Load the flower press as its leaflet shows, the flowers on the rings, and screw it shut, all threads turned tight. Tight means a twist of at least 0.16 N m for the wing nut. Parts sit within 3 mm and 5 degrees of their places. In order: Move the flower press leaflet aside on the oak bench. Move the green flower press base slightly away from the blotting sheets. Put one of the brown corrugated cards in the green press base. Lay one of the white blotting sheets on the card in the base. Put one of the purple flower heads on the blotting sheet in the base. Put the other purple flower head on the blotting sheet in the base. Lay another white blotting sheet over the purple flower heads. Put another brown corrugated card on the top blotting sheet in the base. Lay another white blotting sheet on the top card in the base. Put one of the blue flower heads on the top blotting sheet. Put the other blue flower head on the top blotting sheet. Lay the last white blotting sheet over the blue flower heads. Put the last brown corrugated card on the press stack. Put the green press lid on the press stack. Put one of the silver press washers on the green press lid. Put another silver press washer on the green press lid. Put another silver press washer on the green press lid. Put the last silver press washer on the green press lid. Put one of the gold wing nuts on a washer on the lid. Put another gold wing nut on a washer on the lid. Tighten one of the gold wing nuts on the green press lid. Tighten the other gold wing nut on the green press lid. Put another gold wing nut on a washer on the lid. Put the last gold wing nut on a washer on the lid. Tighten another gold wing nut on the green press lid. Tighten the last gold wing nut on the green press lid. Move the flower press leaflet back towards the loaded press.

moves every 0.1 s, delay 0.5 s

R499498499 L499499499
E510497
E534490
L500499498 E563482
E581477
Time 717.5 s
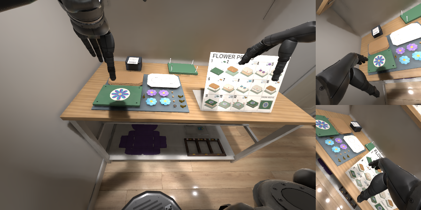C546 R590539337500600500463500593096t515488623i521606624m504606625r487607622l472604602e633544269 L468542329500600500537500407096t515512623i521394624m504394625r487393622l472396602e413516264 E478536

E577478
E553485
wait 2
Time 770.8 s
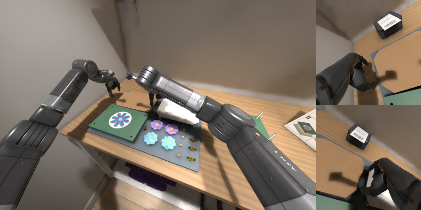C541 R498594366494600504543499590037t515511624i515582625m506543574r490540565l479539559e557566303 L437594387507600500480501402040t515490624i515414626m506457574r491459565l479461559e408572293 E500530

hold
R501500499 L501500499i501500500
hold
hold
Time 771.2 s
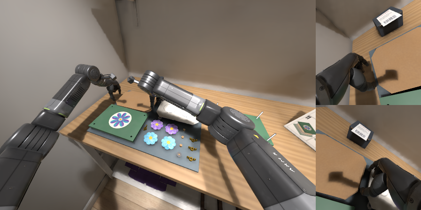C541 R499600367494600504542499591040t515509624i515584625m506544574r490540566l478539560e558569303 L437600387507600499482501402039t515490624i515416626m506456574r491459566l478461560e408575292 E500530

hold
R498498500 L504498497
R495498501500499500500 L507498496
R493498502 L509498496
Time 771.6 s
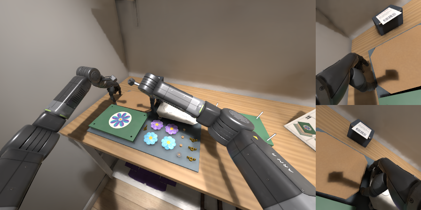C541 R499601367494600504542499591040t515509624i515584625m506544574r490540566l478539560e559570303 L437602387507600500482501402040t515490624i515416626m506457575r491459566l478461560e408576291 E500530

R494499502 L508498497
R496499501 L506498497
R498498500t504500500 L504498498
R499496499498500501500 L503496498498500501500t505501500
R499494498496500502500t507500500 L503494499496500501500
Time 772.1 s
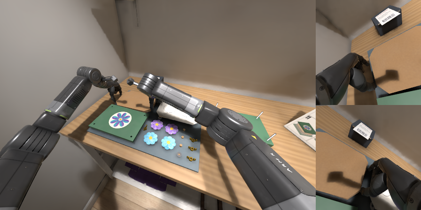C541 R497601367494600504542499591040t515509624i515584625m506544574r490540566l478539560e557570303 L438602386507600500482501402040t515490624i515416626m506457575r491459566l478461560e408577291 E500530

R499493498494501503500 L503493498494500502500t506501501
R499492498493500503500t508499501 L503493497492500502500t507501501
R498493497494497503500t508499501 L504493496493503502500t508501501
R496494497495493503500t509499501 L505494496495507501500
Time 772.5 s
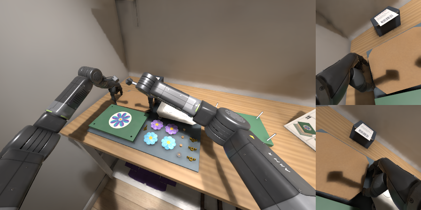C541 R496602368495600504541499591040t511509624i515584625m506544574r490540566l478539560e556570303 L439601386507600500481501402039t511490624i515416626m506457575r491459566l478461560e408577291 E500530

R496496497497492502500t510500500 L505496495497509500500t509500500
R496497498499493502500t510500500 L505496496498508499500t510500500
R497498498500495501500t511500500 L505497496
R497497499 L505496497t509500500
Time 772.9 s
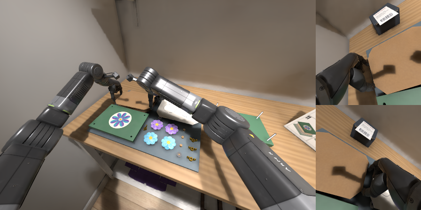C541 R496599367492600495541508591039t511510624i515584625m506544574r490540566l478539560e554568303 L439599385504599491481492402040t511491624i515416626m506457575r491459566l478461560e411573294 E500530

R497492498502499501500t510501500 L505492497501501499500i501501500
R497484498504500500500t510501500 L505485497503501499500t509500500
R498473497507500499500t511501500 L506474497507500498500
R501466497509500498500e503483502 L510466496509500497500i502501500
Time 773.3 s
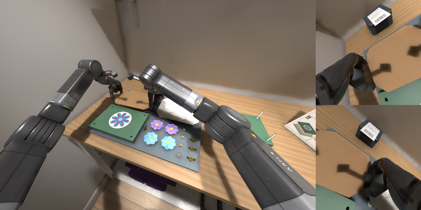C541 R495599367490599490531512594040t513509624i515584625m506544574r490540566l478539560e555567303 L439598384503599486471488405040t514491624i514415625m506457575r491459566l478461560e413571295 E500530

R516469497509499498500e518487501 L524469494508499497500t509500500
R534478498506499499500e533494499 L542478493506498497500
R549489499503498500500t511502500e544503496 L557489492503498498500i502501500
R554495499501497501500i502500500e547506493 L561495493501498499500
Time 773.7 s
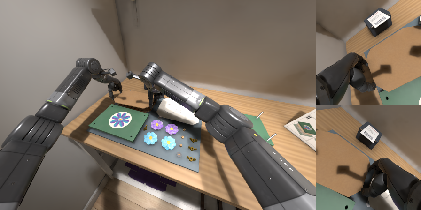C541 R495596366491599492530510595040t514509624i514584625m506544574r490540566l478539560e556567303 L439596384503599488470489405040t514491624i514415625m506457575r491459566l478461560e412570295 E500530

R555498499500497501500e547507490 L562498492500497500500t510499500
R554497499500497501500t512502501e544505488 L561498492500497499500i503501501
R553498498500497501500i501500501e543505486 L561498491500497499500
R553498498500497500500 L561498491500497499500e533495511
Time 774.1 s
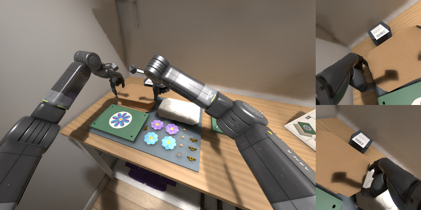C541 R505585367494600503529499596040t514509624i514584625m506544574r490540566l478539560e564563304 L448585383506600499472501404040t514491624i514416625m506457575r491459566l478461560e411570295 E500530

R552499499500497500500t511502500 L561498491i502501500
R553498499500497501500i501499500 L562497491500498499500
R552498499500497501500 L561498491500497499500
R551498499500497501500 L560499491500497499500i501501500
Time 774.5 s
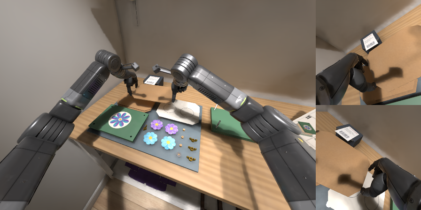C541 R526585367494600503524499597040t515509625i515585625m506544574r490540566l478539560e583565300 L469585381507600500476501403040t515491624i515415625m506457575r491459566l478461560e419570298 E500530

R545498499t511502499 L555499491500498499500
R538498499501498501500 L547498492500498499500
R526498499 L536498494
R516498499501499500500 L526498495
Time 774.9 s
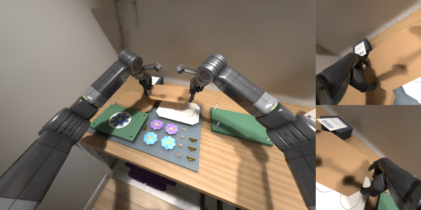C541 R548585366494600502520499598040t515509625i515584626m506544574r490540566l478539560e599566292 L491585379507600500480501402040t515491624i516415625m506457575r491459566l478461560e431569302 E500530

R505498499i501499499 L515499496
R498498499 L508498496i501502500
hold
Lt508499500
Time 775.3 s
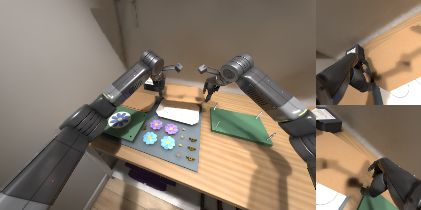C541 R567585367493600502517499599040t515509624i515584626m506544574r490540566l478539560e610568284 L509585377507600500483501401040t515491624i515415625m506457575r491459566l478461560e445567303 E500530

L505498497i501501500
B498497498
B493487492
R496498498500500501500t510502501i500500501 B486473483
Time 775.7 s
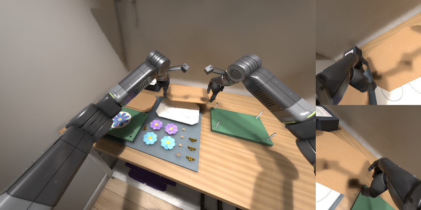C541 R571585366494600502516499599040t515509624i515584625m506544574r490540566l478539560e613568282 L513585376506600500483501401040t515491624i515416625m506457575r491459566l478461560e450566303 E500530

L509497495501500500500 B479460475
R502498497 L512496494 B474452469
Ri501499500 L509497495 B471448467
B472449467
Rt510502500 B475455471
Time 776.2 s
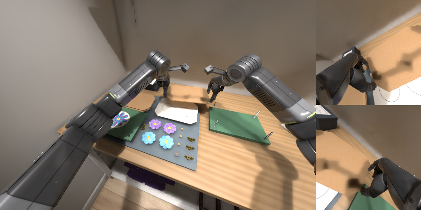C541 R572585366495600502516499599040t515509624i515584625m506544574r490540566l478539560e613568282 L514585376507600499483501401040t515491624i515416625m506457575r491459566l478461560e450566303 E500530

B481465477
Lt508499500 B488478485
hold
Rt509502499
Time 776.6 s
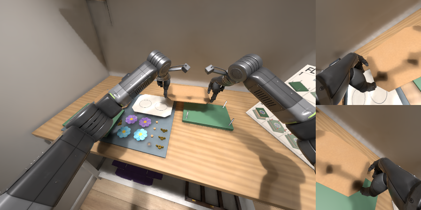C541 R571585366494600502516499599040t515509625i515584625m506544574r490540566l478539560e609568284 L513585376506600500484501401040t515491624i515416625m506457575r491459566l478461560e445566304 E500530

Lt507499500
hold
Li502501501
Ri501499500
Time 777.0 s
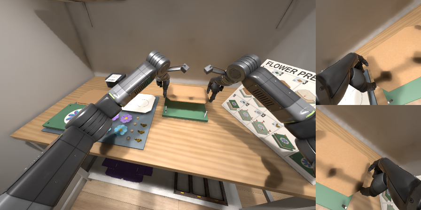C541 R570585367493600502516499599040t515509625i515584625m506544574r490540566l478539560e610568283 L512585377506600501484502401040t515491624i515416625m506457575r491459566l478461560e447566304 E500530

hold
hold
Lt506500501
hold
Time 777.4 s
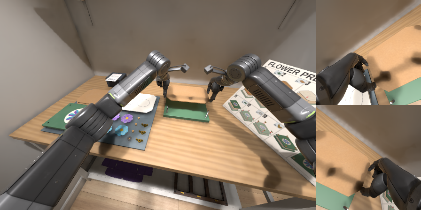C541 R571585366494600502516499599039t515510624i515584625m506544574r490540566l478539560e613568281 L513585376507600500484501401040t515491624i515416625m506457575r491459566l478461560e450566303 E500530

hold
Rt508502501 Li501502500
Lt506499500
Li501502499
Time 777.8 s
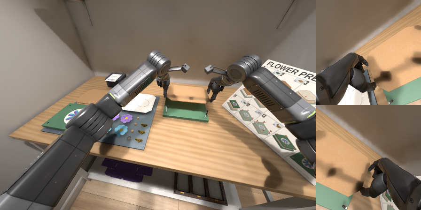C541 R571585367494600502516499599039t515509624i515584625m506544574r490540566l478539560e613568282 L513585376506600500484501401040t515490624i515415626m506457575r491459566l478461560e450566303 E500530

R494500496 L503500493
R493502490t508502500 L502502488
R492505485 L501505483500500499500t507499499
R491506482t508502500 L500507480
R492508485i502499501 L501508483i502501500
R493507491 L502508489t506499500
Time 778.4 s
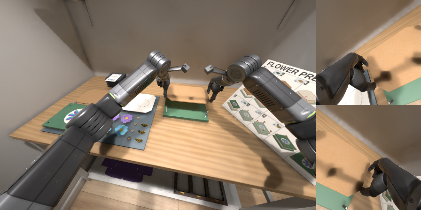C541 R571585367494600502516499599040t515509625i515584625m506544574r490540566l478539560e613568282 L513585376506600500484501401040t514491625i515416626m506457575r491459566l478461560e450566303 E500530

R494506497t508502500 L503507495i502501501
R494506499i501499500 L504506497
R495508499 L504508497t506499501i502502501
R495511499500499500500 L504511497
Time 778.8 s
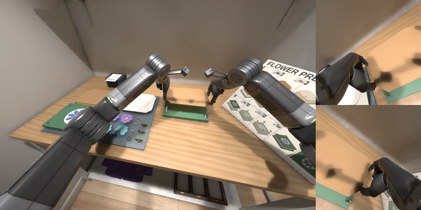C541 R570587362494600502516499599040t514509625i515584625m506544574r490540566l478539560e615569279 L512587371507600501484502401040t514491624i515416625m506457575r491459566l478461560e446570303 E500530

R495516499 L504517497
R495521500t507502500 L504521498
R495520500i501499500 L504520498
R495515499t507501500i501501499 L504515497t506500500i503501500
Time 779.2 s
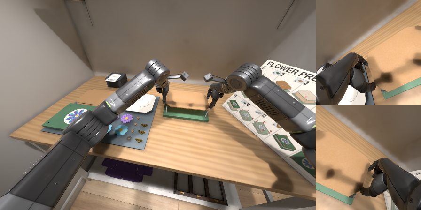C541 R570590360494600502517499599039t514509624i515584626m506544574r490540566l478539560e616571278 L512590369507600500485501401040t514490624i515415625m506457575r491459566l478461560e445573302 E500530

R497508499t507500500i501502499 L502508497t506501500i503499500
R500503498 L498502498t505501500
R502500498t507500500i502502500 L496499499i502499500
R503498498i501502500 L496499499
